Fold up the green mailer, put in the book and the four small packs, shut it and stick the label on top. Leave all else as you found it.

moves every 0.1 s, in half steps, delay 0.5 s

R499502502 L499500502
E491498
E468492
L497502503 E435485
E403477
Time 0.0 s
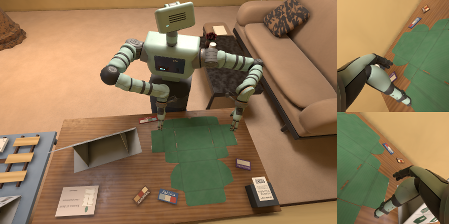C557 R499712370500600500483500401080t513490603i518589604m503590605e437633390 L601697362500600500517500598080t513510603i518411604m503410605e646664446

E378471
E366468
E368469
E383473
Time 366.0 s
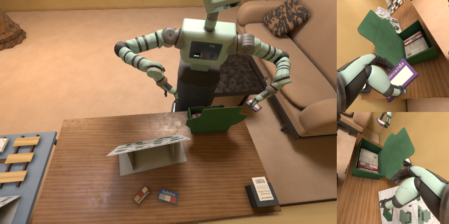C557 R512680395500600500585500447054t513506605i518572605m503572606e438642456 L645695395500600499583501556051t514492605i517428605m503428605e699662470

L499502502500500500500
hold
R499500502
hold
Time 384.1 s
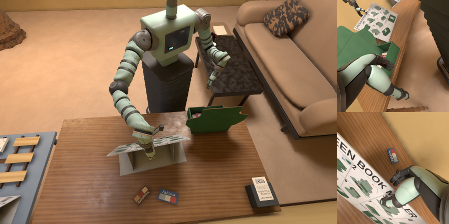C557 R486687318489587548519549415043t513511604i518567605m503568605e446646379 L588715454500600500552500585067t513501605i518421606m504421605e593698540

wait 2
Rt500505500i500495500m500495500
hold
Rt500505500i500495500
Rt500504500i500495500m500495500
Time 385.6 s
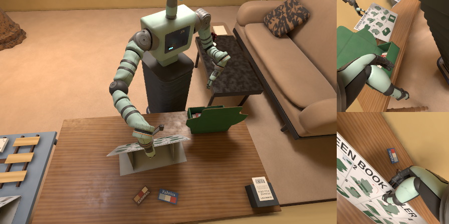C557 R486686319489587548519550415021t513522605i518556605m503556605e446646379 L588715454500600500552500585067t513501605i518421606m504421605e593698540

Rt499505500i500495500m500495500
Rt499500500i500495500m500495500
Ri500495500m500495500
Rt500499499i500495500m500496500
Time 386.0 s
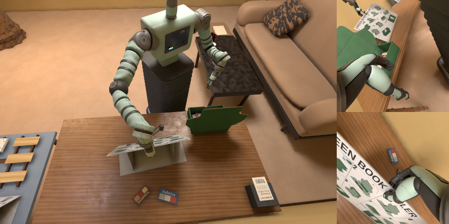C557 R486686319489587548519549415012t513527605i518551605m503550605e446646379 L588715454500600500552500585067t513501605i518421606m504421605e593698540

Rt501507498i500498499m500499499
Rt502520493i499491495m501496497
Rt504533485i499483490m501492495
Rt506538477i498478486m501488493
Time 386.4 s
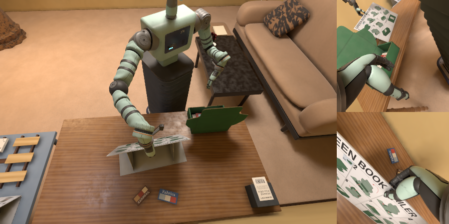C557 R486686319489587548519549415004t512528605i518545606m503544605e446646379 L588715454500600500552500585067t513501605i518421606m504421605e593698540

Rt506536477i499478486m500488492
Ri499477485m500487492
R497496511496500498500
R493486530489500497500e450502518
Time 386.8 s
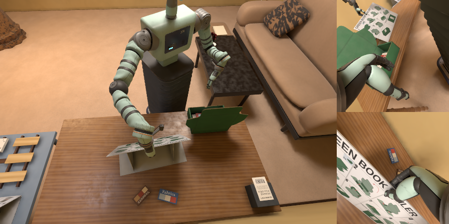C557 R486686319489587548519549415000t513532604i517542604m504543604e446646379 L588715454500600500552500585067t513501605i518421606m504421605e593698540

R490478546482500497500
R489476551481500495500
R488478554481500495500
R488480554481500495500
R489482551482500494500
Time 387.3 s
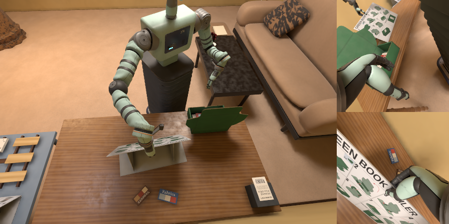C557 R485686320490588546520547414000t513534604i517542604m504543604e440647381 L588715454500600500552500585067t513501605i518421606m504421605e593698540

R490482548482500494500
R493474542486500497500
R494460529492500498500e477470516
R498452515e490472506
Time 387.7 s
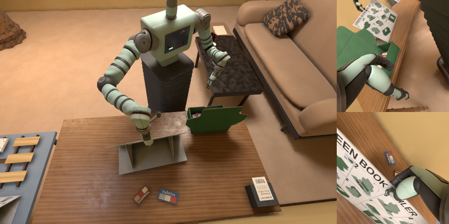C557 R483681331493595531521532408000t513534604i517542604m504543604e425644388 L588715455500600500552500585067t513501605i518421606m504421605e593698540

R500450507500500500500
R501460502
R501480502
hold
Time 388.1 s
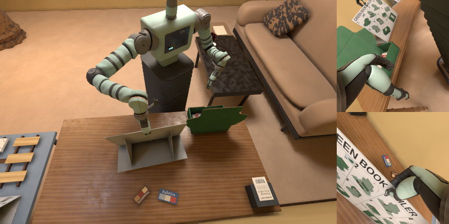C557 R481675340496598519522519404000t513534604i517542604m504543604e415638395 L588715454500600500552500585067t513501605i518421606m504421605e593698540

hold
R465500507
R432500511500498500500
R424498513500496500500e453480550 Le506500499
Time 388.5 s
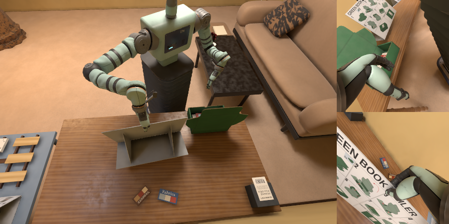C557 R481667340496598519522519404000t513534604i517542604m504543604e415633394 L588715454500600500552500585067t513501605i518421606m504421605e593698540

R427498514500496500500e461510544 Le507500500
R426500512
R425500511499498503500
R426500510499496503500
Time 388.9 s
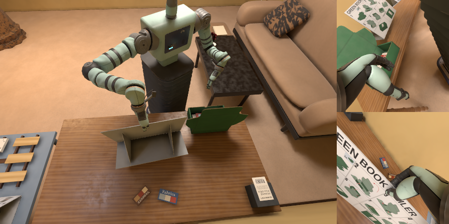C557 R473667341496598519523519404000t513534604i517542604m504543604e410629400 L588715454500600500552500585067t513501605i518421606m504421605e593698540

R426500512
R424500513501498502500
R424500513501496502500
R426500512
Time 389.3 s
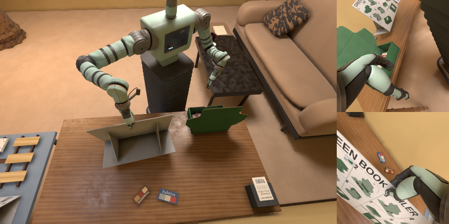C557 R459667343497598518525518405000t513534604i517542604m504543604e402636410 L588715454500600500552500585067t513501605i518421606m504421605e593698540

R425500511501498502500
R425500511501496502500t505535477i498478486m500486491
R427500511
R427502511501498502500e497518518
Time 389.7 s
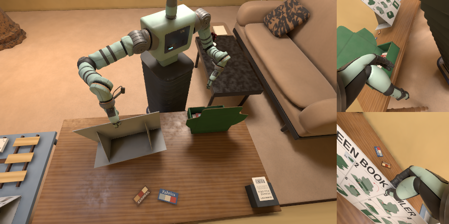C557 R441667345496598518527518405000t513534604i517542604m504543604e398644419 L588715454500600500552500585067t513501605i518421606m504421605e593698540

R429502510
R438506510500498500500
R449514508501496502500
R468524505
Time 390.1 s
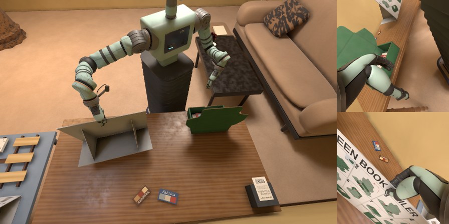C557 R424667347495598518530518406000t513534604i517543604m504543604e395648425 L588715454500600500552500585067t513501605i518421606m504421605e593698540

R489532505
R499520503
hold
R503500501
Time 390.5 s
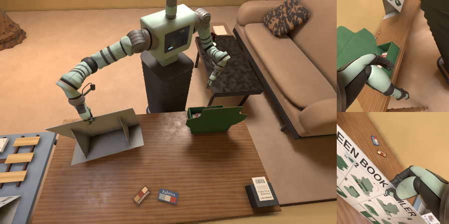C557 R409668349495598518531518407000t513534604i518543604m504543604e395652428 L588715454500600500552500585067t513501605i518421606m504421605e593698540

hold
R501502502498500501500
R502514503495498503500
R503526501496498505500
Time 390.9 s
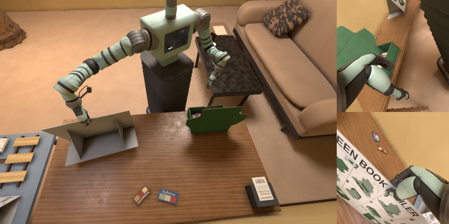C557 R406673349494598518532519407000t513534604i518542604m504543604e396654429 L588715454500600500552500585067t513501605i518421606m504421605e593698540

R508528486501498506500
R513522471509498506500
R517518462514500508500
R516516457516500507500e519472439
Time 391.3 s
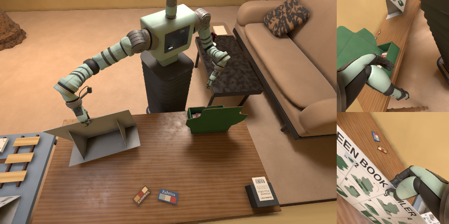C557 R406673349493598517532518407000t513534604i518543604m504543604e396656430 L588715454500600500552500585067t513501605i518421606m504421605e593698540

R516516457518500506500
R517516459516500507500
R515516463516500507500
R514518466515500505500
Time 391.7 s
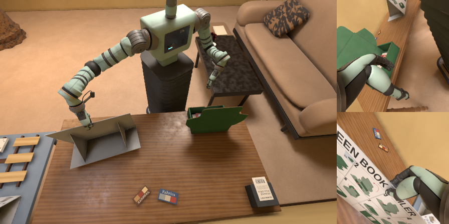C557 R408679345489597521532524408000t513534604i518543604m504543604e398655423 L588715455500600500552500585067t513501605i518421606m504421605e593698540

R513518467513500506500
R512516469510500505500
R508510483507500503500
hold
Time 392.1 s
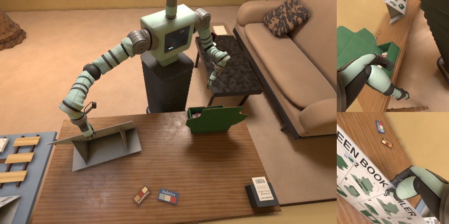C557 R411683334484592536531540413000t513534604i518542604m504543604e405649409 L588715454500600500552500585067t513501605i518421606m504421605e593698540

hold
hold
Rt503528485i498483491m500489494
Rt501510496i499494497m500496498
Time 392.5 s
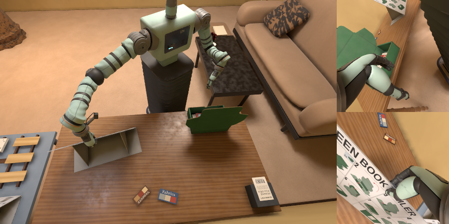C557 R413686328481588544529548417000t513533604i518542604m504543604e413647399 L588715454500600500552500585067t513501605i518421606m504421605e593698540

Rt500499500i500501500m500501500
Rt500499500i500501500m500501500
Rt500499500i500502500m500502500
Rt500499499i500503500m500503500
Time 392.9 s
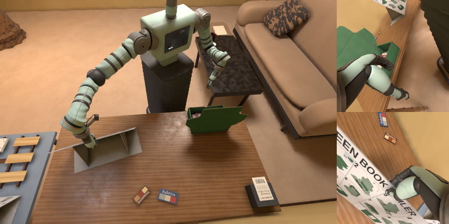C557 R413686328481588544529548417000t513533604i518543604m504543605e413647399 L588715455500600500552500585067t513501605i518421606m504421605e593698540

Rt500496499i500506500m500507500
Rt500489500i500512501m500513501
Rt500488500i500513501m500513500
Rt500492501i500510501m499509501
Rm499505500
hold
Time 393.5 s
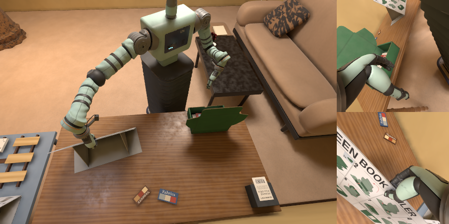C557 R413687328481588544529548417005t513529604i518546604m504547604e413648399 L588715454500600500552500585067t513501605i518421606m504421605e593698540

Ri500501500
hold
R500496500
R504474488
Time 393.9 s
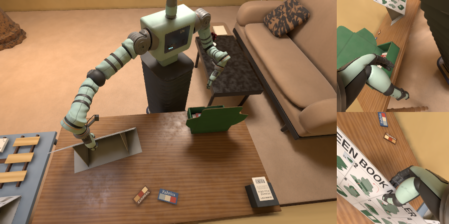C557 R413687328481588544529548417028t513518604i518559605m504559605e413648399 L588715454500600500552500585067t513501605i518421606m504421605e593698540

R510450478
R513440471
R511442472
R508464486
hold
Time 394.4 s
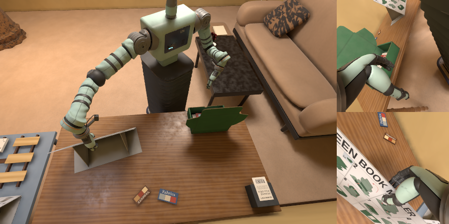C557 R414684327481588544529548417030t513518605i518560605m503560605e414646398 L588715454500600500552500585067t513501605i518421606m504421605e593698540

R499500503
hold
hold
hold
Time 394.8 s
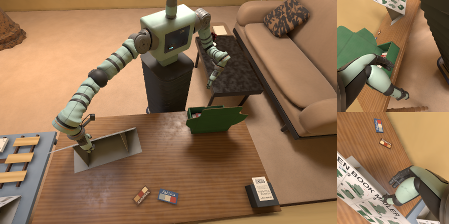C557 R416673321481588544529548417030t513518605i518560605m503560605e420640391 L588715454500600500552500585067t513501605i518421606m504421605e593698540

hold
hold
hold
R501500502
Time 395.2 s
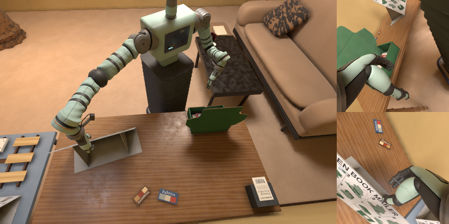C557 R416673321481588544529548417030t513518605i518560605m503560605e420640391 L588715454500600500552500585067t513501605i518421606m504421605e593698540

hold
hold
R500500504
R520500514498492497500 L513492518500496500500
R555500532495480491500 L535474546500490500500
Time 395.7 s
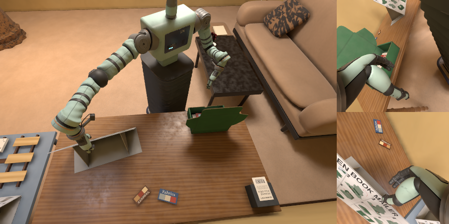C557 R416673321481588544529548417030t513518605i518560605m503560605e421640391 L588715454500600500552500585067t513501605i518421606m504421605e593698540

R578498548494472490500 L550462568500486500500e523466561
R587498555493468488500 L555458575500484500500e519462566
R588500552494468487500 L555458572500484500500e519456566
R587502548496470486500e490524518 L556458569500486500500e516452565
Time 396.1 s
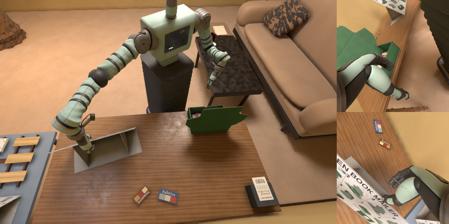C557 R419673322480589542534546418030t513518605i518560605m503560605e419640392 L590713457500600500550500587067t513501605i518421606m504421605e594697542

R586502546495470484500e496526512 L556460569500486500500e510450562
R586502546493468485500e499522510 L554460570502484499500e504450561
R587502548494468487500e503520505 L555458572502484499500e501450556
R587500550494470487500e507520500 L555458572501484502500e496452551
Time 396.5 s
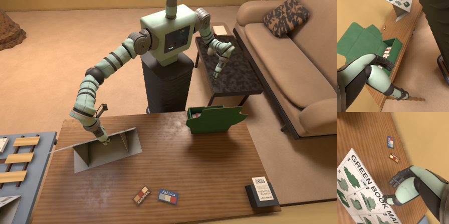C557 R436673332478592533553540425030t513518605i518560605m503560605e412645400 L600704471500600499541501591067t513501605i518421606m504421605e597689556

R587500550494468487500e511522498 L555460572501484502500e496452547
R586502549496468486500e516522492 L556460569500484500500e494454544
R586502546496468486500e520522490 L556460569502484499500e492456537
R586500546493468485500e525522487 L555458572502482499500e493456535
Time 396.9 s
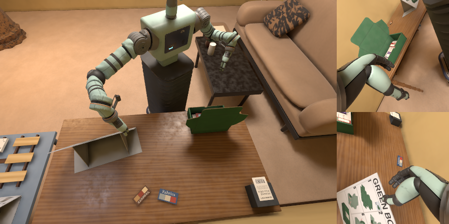C557 R457673342480596522575529440030t513518605i518560605m503560605e411652402 L614693488501600499528501596067t513501605i518421606m504421605e597679570

R585502547493470485500e528524485 L552460567502476499500e491460531
R586502549494470487500e535526484 L546466561500470500500e488468526
R585500547494468487500e541524480 L538472552500468500500e485476521
R585502547494468487500e546524479 L526482538502466499500
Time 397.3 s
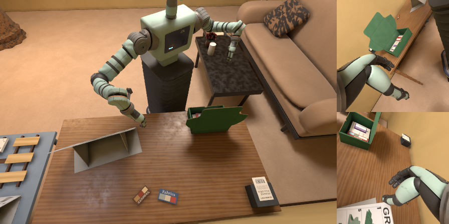C557 R476673352485598513589519459030t513518605i518560605m503560605e415657401 L626683503500600499516501599067t513501605i518421606m504421605e594670579

R586502546493468485500e550526479 L518488529502464499500
R585502544493468485500e558526479 L515488524500466500500
R564502536495476489500 L510492517500474500500
R530500519499488494500 L505498509
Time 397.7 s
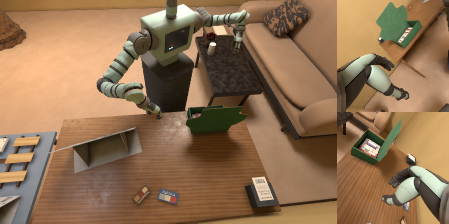C557 R493673361491599506597510478030t513518605i518560605m503560605e423663398 L635676514500600499497501600067t513501605i518421606m504421605e591664585

hold
L497502499500500500500
L497502499
hold
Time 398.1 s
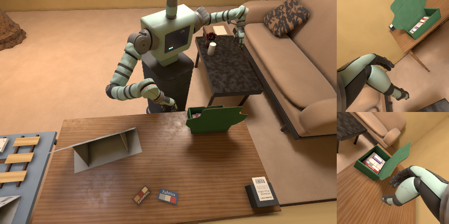C557 R511673370499600500600501499030t513518605i518560605m503560605e433669394 L639673520500600500473501596067t513501605i518421606m504421605e587663587

hold
R497504499
R496506498
hold
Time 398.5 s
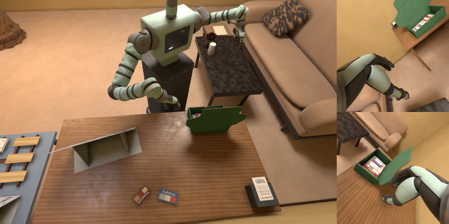C557 R511673371500600500600500501030t513518605i518560605m503560605e434670394 L639673520500600500472500596067t513501605i518421606m504421605e587663587

hold
hold
R498504501e491488494 L500504500e501490506
R500514500e475474489 L500514500e498478515
R500528500e466470486 L498528501e495478519
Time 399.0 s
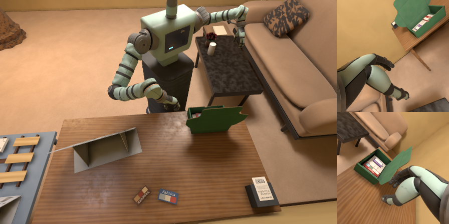C557 R511673370500600501600500501030t513518605i518560605m503560605e434670394 L639673520500600500472500596067t513501605i518421606m504421605e587663587

R497540499e466478486 L498538501e494490518
R497550499500500500500e471490487 L499548498500500500500e496500512
R499556498e475496489 L499556498e494508509
R500554500e480502491 L500554500e493514504
R500546500502500499500e488508491 L501546502500500500500e496518500
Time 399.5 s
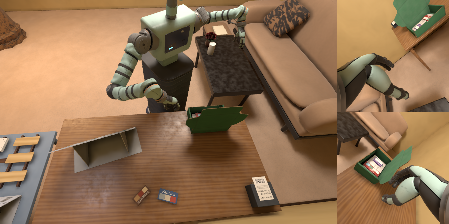C557 R511675370499600500600501501030t513518605i518560605m503561605e429667393 L639675520500600500472500596067t513501605i518421606m504421605e586661590

R500540500e490508492 L501542502e497518499
R498538501e490508492 L498538501e497516499
R498542501e490510492 L498542501e495518499
R498544501500500500500e492510491 L498544501e495522496
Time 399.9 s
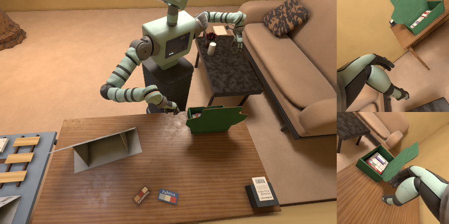C557 R511687370499600500600501501030t513518605i518560605m503561605e423667391 L639686520500600500472500596067t513501605i518421606m504421605e584663591

R498544501e493510492 L498544501e495522496
R498542501e494510494 L500542500e494520494
R498542501e494506494 L499542503e492520495
R499540503e494504494 L497540502e491520493
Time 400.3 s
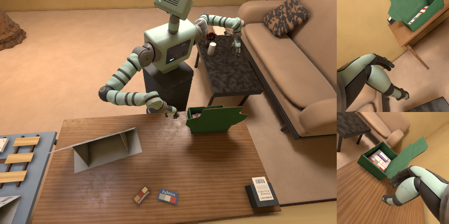C557 R511697370499600501600501501030t513518605i518560605m503561605e421670390 L639697520500600500472500596067t513501605i518421606m504421605e583668591

R499534503e495500496 L498538501e491518493
R498528501e496496498 L499532503e491514493
R498518504499500498500e496490500 L498520504e491504496
R498506504e497484502 Le495494499
